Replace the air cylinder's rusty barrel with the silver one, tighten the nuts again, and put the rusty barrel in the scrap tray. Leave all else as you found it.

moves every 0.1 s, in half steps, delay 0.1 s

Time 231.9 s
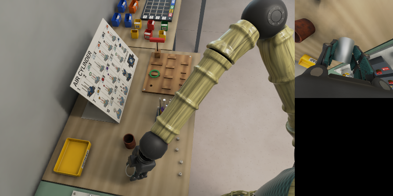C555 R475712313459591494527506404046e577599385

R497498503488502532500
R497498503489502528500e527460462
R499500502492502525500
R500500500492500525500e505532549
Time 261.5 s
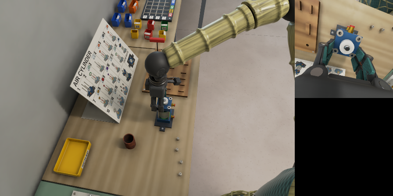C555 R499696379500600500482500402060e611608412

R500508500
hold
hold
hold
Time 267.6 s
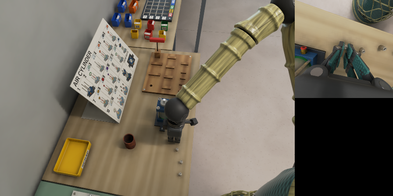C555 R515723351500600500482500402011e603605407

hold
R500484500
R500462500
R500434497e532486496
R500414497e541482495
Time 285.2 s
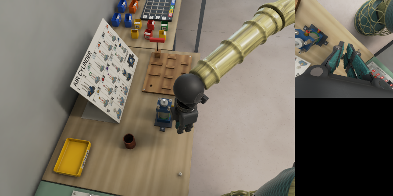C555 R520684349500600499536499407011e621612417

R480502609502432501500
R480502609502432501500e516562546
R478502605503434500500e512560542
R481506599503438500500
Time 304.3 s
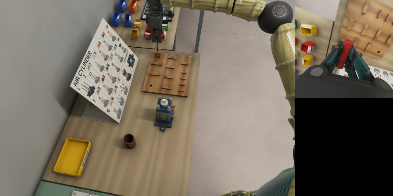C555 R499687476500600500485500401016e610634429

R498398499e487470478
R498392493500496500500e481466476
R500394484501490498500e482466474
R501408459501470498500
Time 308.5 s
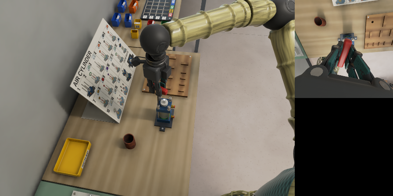C555 R498663374500600500555500584017e606625424

hold
hold
R500502500500530500500
R500500500498562499500e506482490
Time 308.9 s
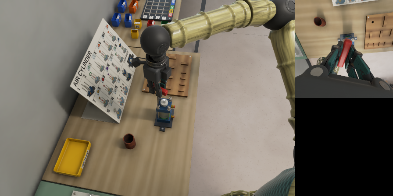C555 R498664374500600500557500582017e607624423

R501500498501588498500
R500500497501604498500e511466481
R500500497501612498500
R500500500498612499500
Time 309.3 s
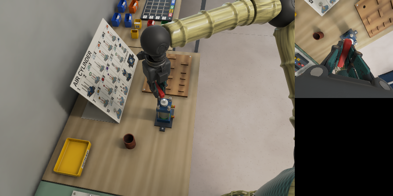C555 R498664374499600500596501528017e610617419

R500500500498612499500e513460472
R501500498501612498500
R500500497501612498500e511456465
R500500497501612498500
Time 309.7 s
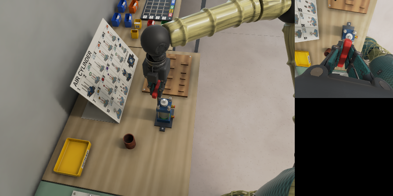C555 R498664374499600500585500447017e613608412

R500500500500612497500e508454460
R500500500500612497500
R501500498501612498500e508452451
R500500497501612498500
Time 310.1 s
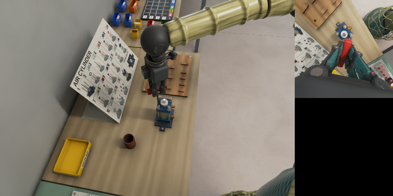C555 R498664374499600499518499402017e615598403

R500500497501612498500e504450440
R500500500500612497500
R501500498500612497500e500448429
R501500498501612498500
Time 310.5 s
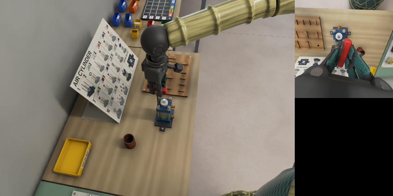C555 R498664374499600499439499421017e617587390

R500500497503612497500e492450417
R500500497501612496500
R501500498500612497500e487456407
R501500498501612498500
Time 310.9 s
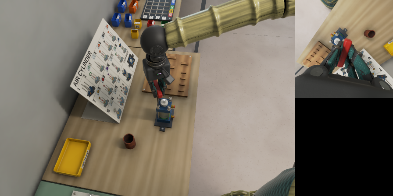C555 R498664374500600499400500493017e615577371

R501500498501612498500e479462398
R500500497503612497500
R500500497501612496500e469474392
R500500497503610497500
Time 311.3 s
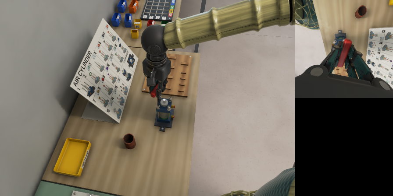C555 R499664374499600499428500569017e611570349

R501500498503596497500e465486402
R501500498501580498500
R500500500500546497500
hold
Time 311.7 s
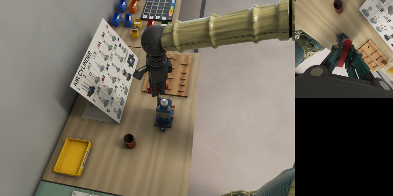C555 R499665374499600499486500599017e605568333

R501500498501502498500
R503500500501500498500
R501498498
R500490500500496497500
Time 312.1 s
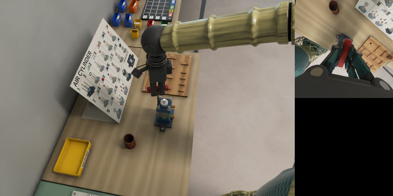C555 R498665374499600500489500599017e605568332

R500482500500486497500
R503482500500462500500e520502538
R501490498500436500500e529504567
R502496501500410500500e533510591
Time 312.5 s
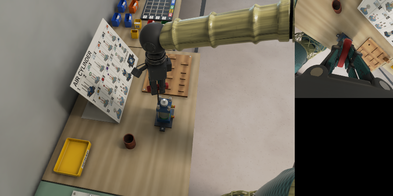C555 R499662374500600500469500595017e608568340

R499498502499390502500
R498500499497382500500e530528613
R500500500499382502500e524534613
R500500500499384502500e520540609
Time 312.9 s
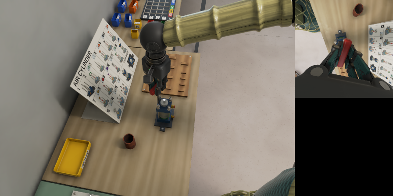C555 R498661374500600500410500543017e614573363

R501500498500384500500
R498500499500382500500e506548597
R498500499500382500500
R500500500499382502500e501554588
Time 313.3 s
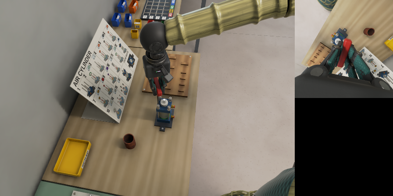C555 R498661374500600500409500458017e617583383

R500500497499382502500
R498500499500382500500e492556574
R498502499500382500500
R500502500500382500500e489554562
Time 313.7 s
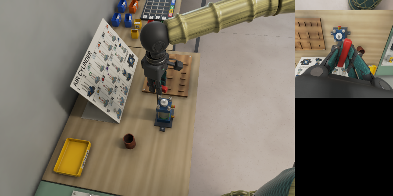C555 R498661374500600500475500403017e616595399

R501500498500382500500
R500500497500386500500e487552549
R498500499500386500500
R500500500500388500500e483548541
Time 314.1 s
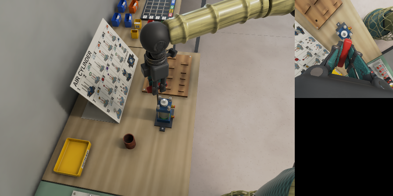C555 R498661373500600500557500418017e613606410

R500500497498388499500
R500500497498388499500
R498500499499388502500e484544531
R498500499499388502500
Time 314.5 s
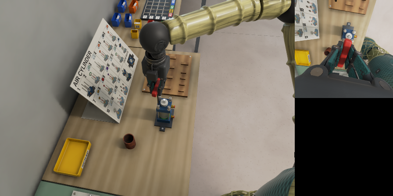C555 R498661373500600500599500488017e610615417

R500500500500386500500e482544527
R498500499500388500500
R500500497500392500500e483538523
R500500500500392500500
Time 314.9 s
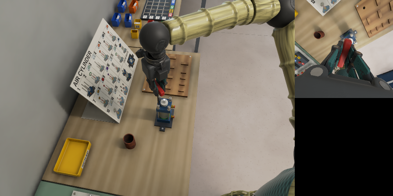C555 R498661373500600500576500565017e606624423

R500500500500392500500e484536518
R498500499500398500500
R498500499500414500500
R500500497500434500500e489522509
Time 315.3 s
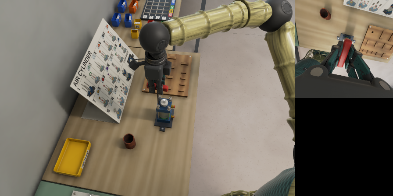C555 R498661374500600500509500600017e603630426

R501502498500458500500
R500508500498478499500
R500508497
R500508497
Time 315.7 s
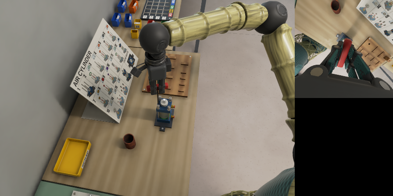C555 R498662374500600500482501598017e602633427

R500508497
R500508500
R500506500
R500508500
